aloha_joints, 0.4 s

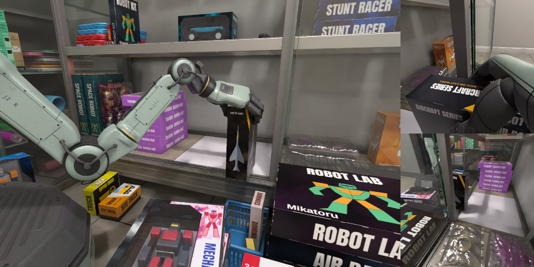R joints -3 29 106 -12 -76 57, 799 32 457, 55 35 -76, 68 -71 17, 70, tips 19 9 149, 27 99 150, 5 98 150, -16 96 145. Torso joints 8. Camera 368 -598 613, 38 88 -29, 92 -40 0
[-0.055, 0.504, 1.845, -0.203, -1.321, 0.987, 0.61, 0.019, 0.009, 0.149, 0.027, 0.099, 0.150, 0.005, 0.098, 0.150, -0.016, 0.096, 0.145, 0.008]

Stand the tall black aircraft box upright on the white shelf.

[-0.176, 0.633, 1.592, -0.304, -1.214, 1.101, 0.48, 0.020, 0.027, 0.148, 0.027, 0.089, 0.149, 0.005, 0.092, 0.149, -0.016, 0.093, 0.145, 0.008]
